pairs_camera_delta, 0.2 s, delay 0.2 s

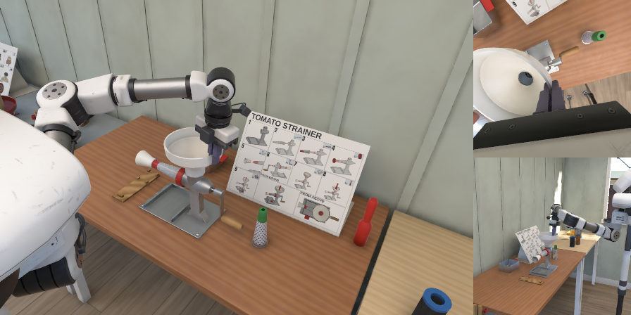R -62 3 934, -12 77 63, 74 49 -46, 3. Base. Camera 814, 4 -82 -57

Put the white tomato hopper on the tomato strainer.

position x=+0 y=+0 z=+0 rotation rx=+0.0 ry=+0.0 rz=+0.1 grip=+23 | base forward=+0 left=+0 turn_left=+0.0
